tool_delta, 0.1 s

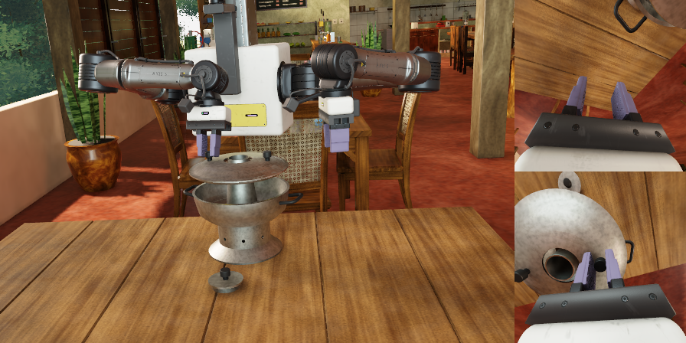R -133 281 1190, -8 95 -30, -97 0 25, 19. L 153 259 1093, 0 100 0, -10 0 99, 42. Base. Camera 526, -2 27 96, 100 7 0

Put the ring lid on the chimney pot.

R493500523501500500481 L500500500
